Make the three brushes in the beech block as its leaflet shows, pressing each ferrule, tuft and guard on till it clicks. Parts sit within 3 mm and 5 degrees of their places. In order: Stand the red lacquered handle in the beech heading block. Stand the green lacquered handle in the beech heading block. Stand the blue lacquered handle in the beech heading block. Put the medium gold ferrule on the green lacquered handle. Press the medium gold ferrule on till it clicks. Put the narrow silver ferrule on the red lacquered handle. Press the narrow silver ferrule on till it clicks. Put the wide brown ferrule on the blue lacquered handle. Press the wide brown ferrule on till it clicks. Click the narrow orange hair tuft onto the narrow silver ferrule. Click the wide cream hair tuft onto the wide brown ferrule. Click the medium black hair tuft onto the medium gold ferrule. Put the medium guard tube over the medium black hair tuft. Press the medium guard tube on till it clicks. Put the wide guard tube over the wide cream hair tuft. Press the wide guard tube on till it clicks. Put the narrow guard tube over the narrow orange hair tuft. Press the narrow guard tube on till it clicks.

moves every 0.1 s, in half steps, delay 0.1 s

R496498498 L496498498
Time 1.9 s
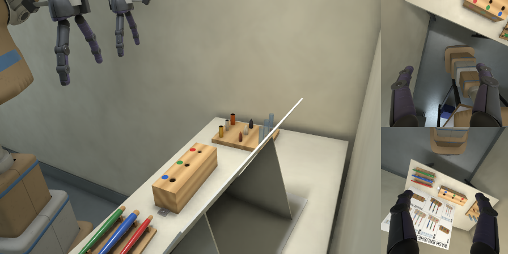C528 R442534395500600500515500599126t500426646i500574647e394460364 L452539467500600500485500401126t500575646i500426647e412458505

B503501500
B509504501
B518509503
B526513504
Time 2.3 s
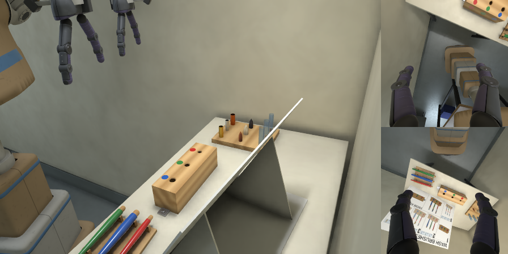C528 R445534396500600500514500599126t500426646i500574647e398461365 L455539468500600500485500401126t500575646i500426647e416459507

B533515504
B536516505
B538518505
B537518505
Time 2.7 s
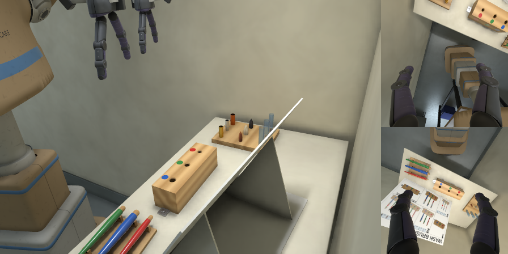C528 R459534402499600500513500599126t500426646i500574647e409461369 L468540474500600500487500401126t500575646i500426647e426459510

B533515504
B526512504
B518508503
B509504501
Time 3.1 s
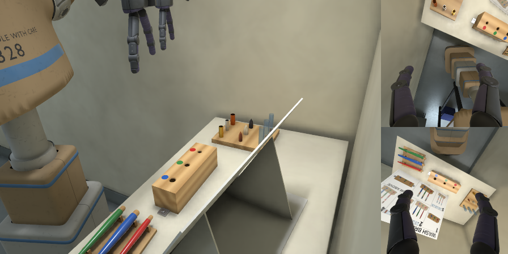C528 R473534407499600500512500599126t500426646i500574647e424460374 L481539479500600500488500401126t500575646i500426647e439458516

hold
hold
hold
hold
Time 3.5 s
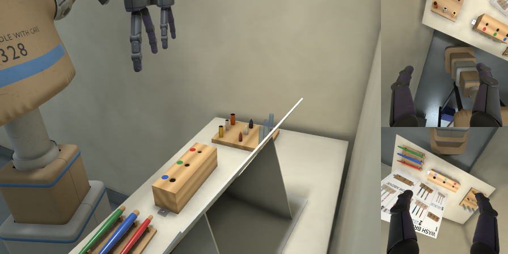C528 R473534407500600500512500599126t500426646i500574647e426460374 L481539480500600500488500401126t500575646i500426647e441458517

hold
hold
hold
R492512483499490502500t500504500i500496500 L503506493499500493500t500496500i500505500
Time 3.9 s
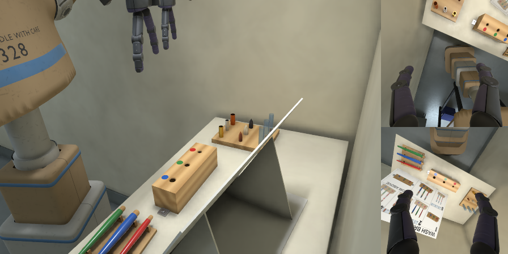C528 R474534408500600500512500599126t500426646i500574647e427460375 L482539480500600500488500401126t500575646i500426647e441459517

R489530466496478505500t500512500i500488500 L512520488498500484500t500488500i500512500
R486552443493462510500t500512500 L523536482498500475500t500488500i500512500
R481570426490448513500t500510499i500490499 L532546477495500467500t500490500i500511500
R479580416491440516500t500507500i500489500 L536554474495500463500t500493500i500511500
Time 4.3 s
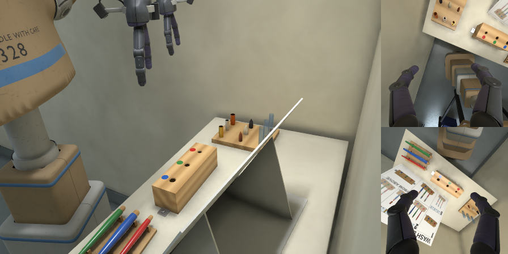C528 R471544397494600494486505599105t500439646i500561647e429462368 L487547477516599498488500401105t500561646i500440647e443462519

R477582415493440516500t500505500i500489500 L535554472494500460500t500495500i500511500
R477584410494440519500t500505500i500488500e528540467 L537556471495500458500t500495500i500511500
R479582411494440519500t500506500i500489500e532552468 L537556471495500458500t500494500i500511500
R479584411495440522500t500507500i500488500e532560468 L539558472493500457500t500493500i500511500
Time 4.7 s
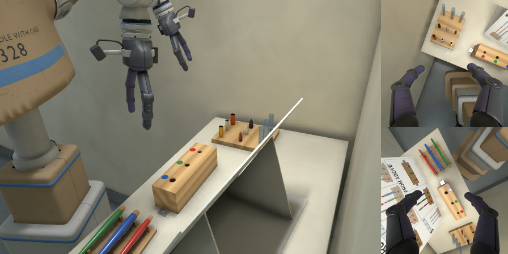C528 R468560381486598486450505587086t500446646i500548647e433467362 L495557472538592496488501401087t500555646i500452647e447467519

R479586411496440523500t500508500i500488500e531564470 L539560472493500457500t500492500i500511500e539562478
R479580416498444523500t500508500i500488500e526562477 L538558473494500460500t500492500i500512500e540576479
R480574423499448522500t500508500i500488500e521560483 L539558472494502460500t500492500i500512500e540592481
R484554442499458517500t500508500i500488500e515550491 L539560472495500458500t500492500i500512500e533600480
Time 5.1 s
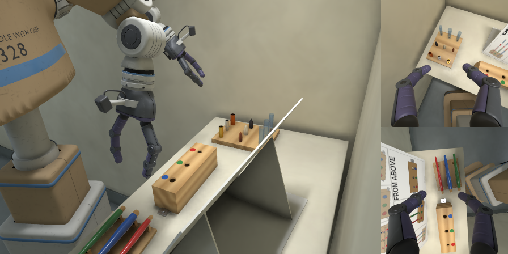C528 R464579361477594476417494555059t500457646i500532647e440482354 L506571465565576492488500401060t500544646i500467647e456483514

R488532464501470513500t500510500i500495500e511536500 L536556474494500460500t500491500i500506500e528600482
R494512484499484506500t500512500i500494500 L523540482495500467500t500488500i500506500e516580490
R495502496499494502500t500512500 L512522492498500475500t500488500e506560501
Rt500502500 L503508497t500497499i500507498
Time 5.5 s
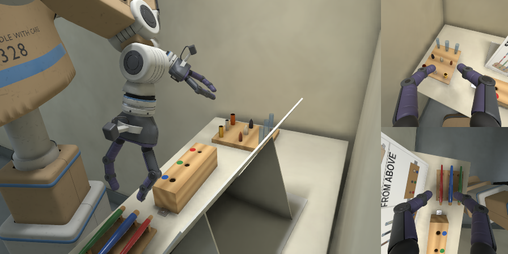C528 R463584357475593473411488543037t500470646i500524647e441486354 L512579462580559491488500401038t500530647i500475647e460499511

R496496500500500500500t500508498i500485496 L498500499t500488496i500520493
Rt500505500i500499500 L496498498499500497500t500494499i500506499
R498498499t500509498i500491497 Lt500488497i500511496
Rt500501501i500506502 Lt500502502i500488503
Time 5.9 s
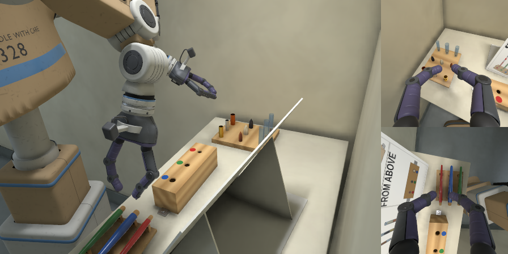C528 R463584357475593473411488543023t500478645i500517645e441486354 L512580462582557491489500401016t500520644i500488644e460501511

Ri500505501
Rt500498501 Li500489503
R496496500 L496494500
R493496501 L494492499
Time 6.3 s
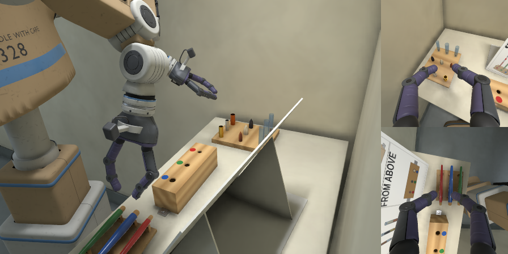C528 R463584357474593473411488543028t500477646i500522646e441486354 L512580462582557491488500401030t500524646i500477646e460501511

Ri500501500
hold
hold
R498500499 L498500499
R496510498e503524499 L496510498e499518506
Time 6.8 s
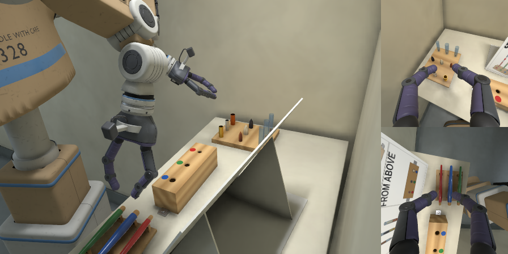C528 R462584357475593473411488543029t500477646i500523647e441486354 L512579462582557491488500401030t500524646i500477646e460501511

R496524498e505546494 L496524500e500536511
R496540498e506564492 L496540500e500550511
R498540499e506558496 L498540499e500548504
R496538500e503556499 L496538498e502546505
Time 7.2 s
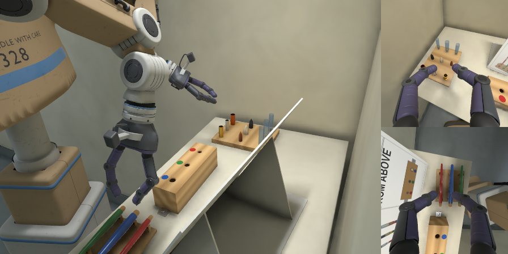C528 R462590357474593473411488543029t500477646i500523647e442496351 L512586462581557491488500401030t500524646i500477646e460510513

R496536500e503552497 L496532498e502544505
R496534500e503550499 L496532500e499542506
R498532499e504546502 L497530501e500540504
R498534499e504548500 L498534499e503542503
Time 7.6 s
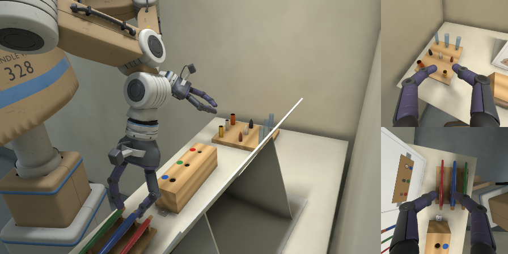C528 R462598357474593473411488543029t500477646i500523647e443505350 L512594462582557491489500401030t500524646i500477646e460519514

R496532498e503550499 L496532498e503542503
R496534500e503552497 L496534498e502546505
R496534500e504546500 L496530498e502544505
R496532498e503540503 L497530501e501542507
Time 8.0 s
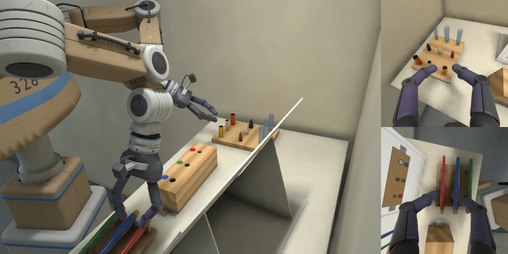C528 R462604357474593473411488543029t500477646i500523647e443513349 L512600461581557491488500401030t500524646i500477646e460526515

R498518499e501528503 L498518499e501538507
Le500526504
L496496498
hold
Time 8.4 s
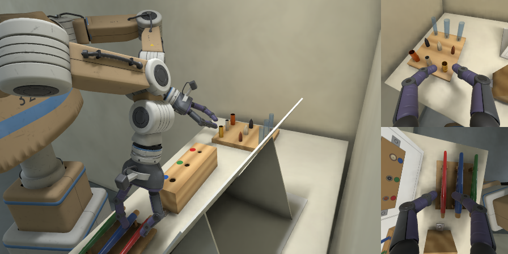C528 R463609357475593473410488543029t500477646i500523647e443518348 L512605462581557491488500401030t500524646i500477646e460534517

hold
hold
R496516498t500505500i500495500e503510508
R495532498e504514515
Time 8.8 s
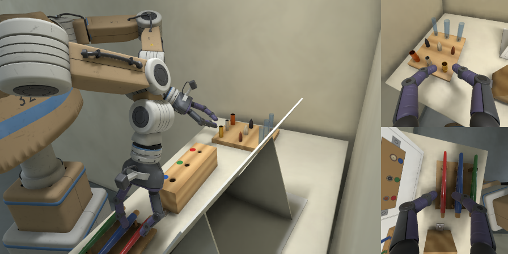C528 R463609357475593473411488543029t500477646i500523647e443519348 L512605462582557491488500401030t500524646i500477646e460533517

R495532498t500505500i500495500e504514515
R494522499500502500500t500505500i500495500e503510512
R494510499t500505500i500495500e501502512
R496502500500500500500t500505500i500495500
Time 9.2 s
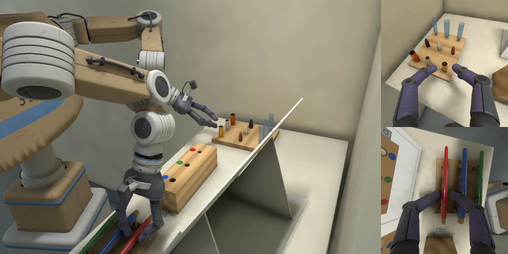C528 R462616356474593473411488544015t500484646i500516647e444520350 L512605462582557491488500401030t500524646i500477646e460534517

Rt500505500i500495500
Rt500501500i500495500
Rt500509496i500488495
R496494498501500498500t500517491i500476487
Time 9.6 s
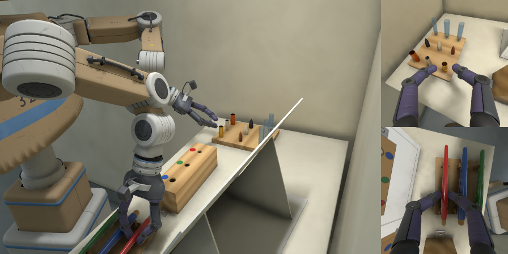C528 R462616356474592472411488544010t500486647i500513647e444519350 L512605462582557491488500401030t500524646i500477646e460534517

R496478498505502494500t500524487i500468480
R497458501509504484500
R500446509513508477500t500523488i500468481
R506440520516510474500
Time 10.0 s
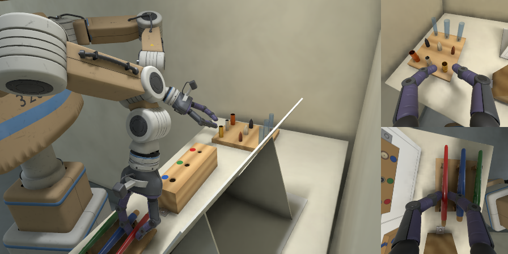C528 R462610357480595477411493545006t500488646i500511646e440513342 L512605462582557491488500401030t500524646i500477646e460534517

R521434540521512468500
R532432561526514461500
R537434574532516458500
R542432583536516455500e473478462
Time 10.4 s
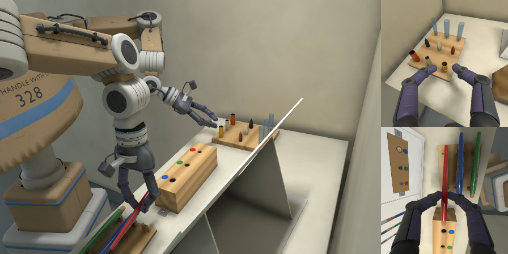C528 R467599365499600491414504551006t500488646i500511646e436507334 L512605461582557491488500401030t500524646i500477646e460534517

R542438581538516456500
R543444583539516456500
R543454583541516457500
R545458584542516460500
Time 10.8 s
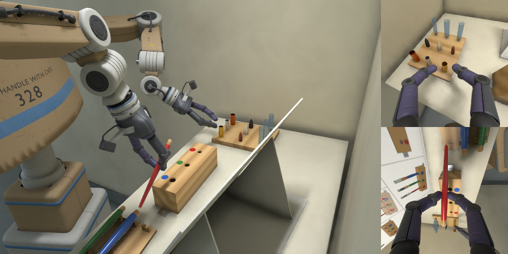C528 R477587382531594515424515563006t500488646i500511646e431504327 L512605462582557491488500401030t500524646i500477646e460534517

R545466584544514461500
R547472589547512460500
R545480589547510460500
R544486586548508462500
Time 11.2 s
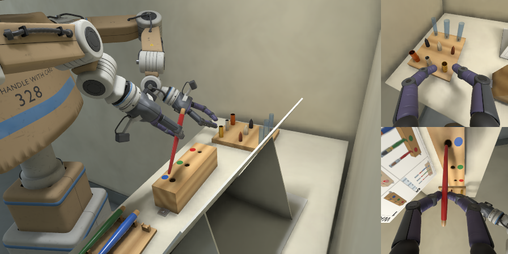C528 R488578404560570539437512576006t500488646i500511646e434515325 L512605461582557491488500401030t500524646i500477646e460534517

R539494573541506468500
R535500560535506472500
R518512537527504479500e503580499
R506524516520502485500
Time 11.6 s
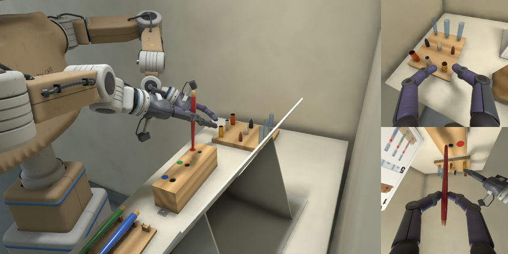C528 R496576417573546551441504581006t500488646i500511646e437529326 L512605461582557491488500401030t500524646i500477646e460534517

R501518503
R500508500504500495500
hold
R497502501501500498500
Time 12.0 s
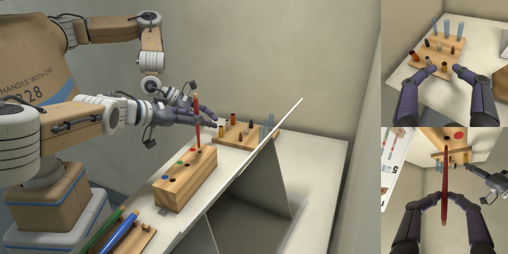C528 R498579420576536554442500582006t500488646i500511646e436538326 L512605461582557491488500401030t500524646i500477646e460534517

hold
hold
R498506499
R497514501
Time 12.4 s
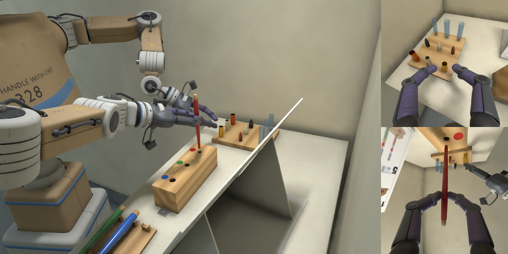C528 R498580420576536554443500582006t500488646i500511646e436539325 L512605462582557491488500401030t500524646i500477646e460534517

R497520501
R498528499
R498544499
R498558499
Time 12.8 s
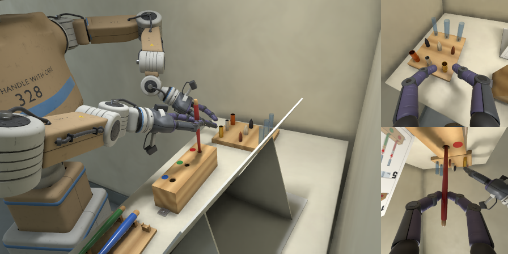C528 R498584420576536554442500582006t500488646i500511646e436542326 L512605462582557491488500401030t500524646i500477646e460534517

R498558499500500500500e499534513
R498550499
R497528501
hold
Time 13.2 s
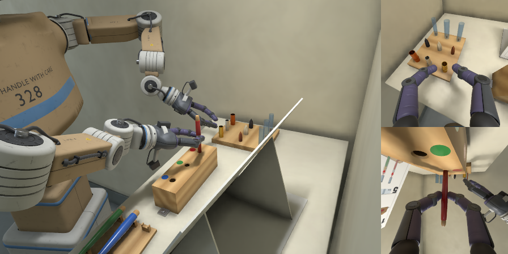C528 R498596420576536554442500582006t500488646i500511646e435549328 L512605462582557491488500401030t500524646i500477646e460534517

R496500498
hold
Rt500518492i500475487
R498502499t500506498i500491497
R496502498497500501500t500499500i500501500
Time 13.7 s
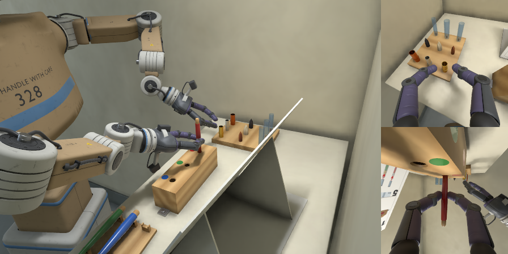C528 R498597420576536554442500582007t500488646i500511646e435550328 L512605462582557491488500401030t500524646i500477646e460534517

R484494491489502504500t500497500i500503500
R471482482481502509500t500495500i500504500
R456474471472502514500t500489500i500511500
R444474464463502518500i500510500e515416505
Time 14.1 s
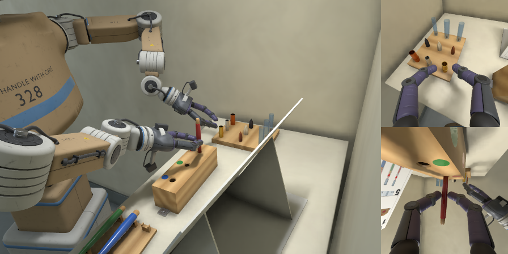C528 R495596418576542551443504582013t500485646i500514646e435547327 L512605461582557491488500401030t500524646i500477646e460534517

R436476451455502521500e526378534
R434480442447502524500i500502500e528366565
R432484432443502529500e517368574
R430490427441502533500e506390573
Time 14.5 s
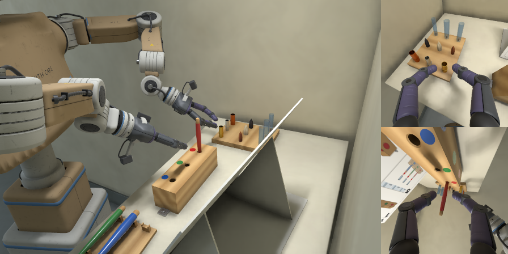C528 R482593408568564536441519578032t500475646i500524646e439526331 L512605461582557491488500401030t500524646i500477646e460534517

R426498425442500535500e495396570 Le502494496
R424504426443498538500e484400570
R422512425444496541500e484424561
R422520425445494543500e490454550
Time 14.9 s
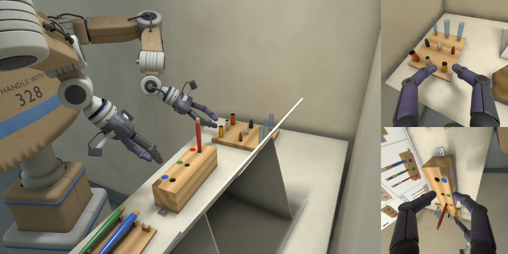C528 R466594391549587503433535565032t500475646i500524647e437501347 L512605462582557491488500401030t500524646i500477646e460534517

R420530424448494547500e497476551
R419536426453494547500e505498546
R426538431461494544500e512518536
R438536443467494540500e518534528
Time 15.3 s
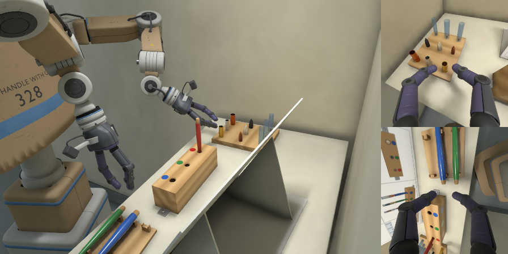C528 R451600377525594477421533551032t500475646i500524647e437498354 L512605462582557491488500401030t500524646i500477646e460534517

R461536460475496530500e520540524
R481538474484496521500e517542521
R495526487491498511500
hold
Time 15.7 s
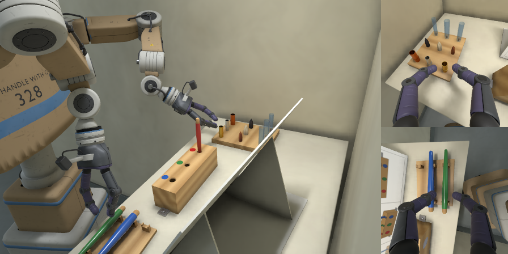C528 R443608367505592460413524543032t500475646i500524647e440505359 L512605462582557491488500401030t500524646i500477646e460534517

hold
hold
R500516496t500504500i500497500
R501530492500502500500t500505500i500495500
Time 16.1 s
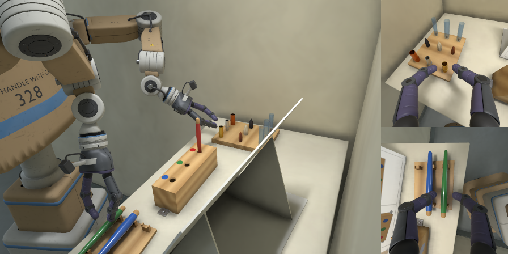C528 R443610367504591458412523542031t500475646i500524647e441508360 L512605462582557491488500401030t500524646i500477646e460534517

R504532491t500505500i500495500
R502520495t500505500i500495500
R499510497t500505500i500495500
Rt500505500i500495500
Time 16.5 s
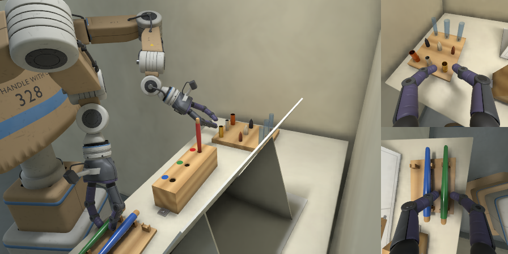C528 R444616365503591458413522543019t500482646i500518647e443512360 L512605462582557491488500401030t500524646i500477646e460534517

Rt500505500i500495500
Rt500501500i500495500
Rt500505498i500493497
R496494498t500514494i500481491
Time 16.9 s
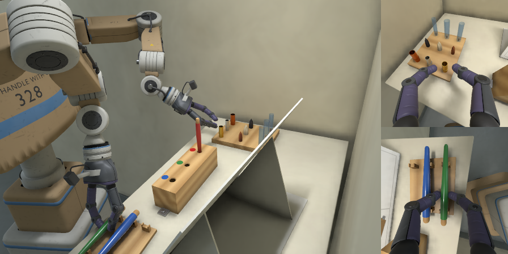C528 R444616365503591458413523543013t500485647i500514647e443512360 L512605462582557491488500401030t500524646i500477646e460534517

R496476498505500494500t500522489i500470483
R498456499511502485500t500524487i500468481
R506444505517504477500
R515436516523504473500
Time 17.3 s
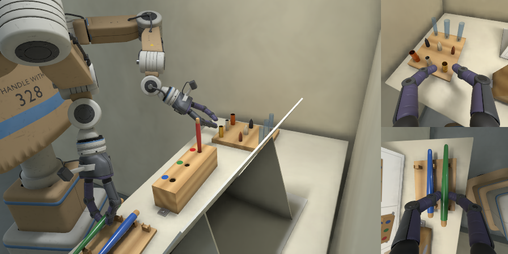C528 R444610366509592463415526545009t500487645i500513646e441508357 L512605462582557491488500401030t500524646i500477646e460534517

R534428531531506466500t500522489
R550426545538508460500i500467481
R562424552544508456500e462458443
R563430555548508458500e465474440
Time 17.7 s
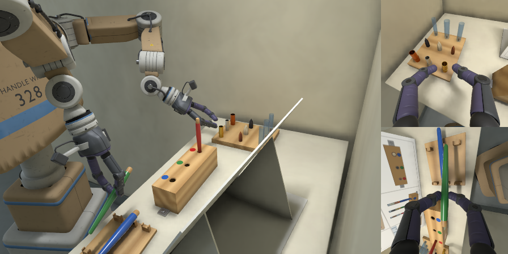C528 R455594375535593488427536558009t500487645i500513646e433494344 L512605462582557491488500401030t500524646i500477646e460534517

R565436556551508460500
R565444556553506460500
R567454557555504461500
R568462559556502464500
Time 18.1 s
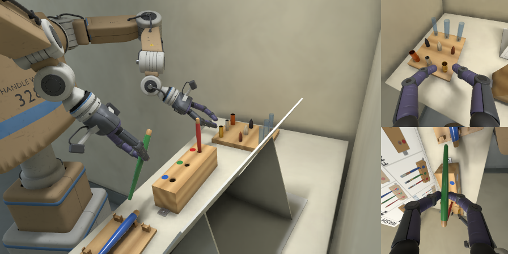C528 R467583386557581515438531572009t500487645i500513646e429494334 L512605462582557491488500401030t500524646i500477646e460534517

R569470560557500466500
R568478559558500469500e496632417
R563488550553500471500e490642430
R553496539546498477500
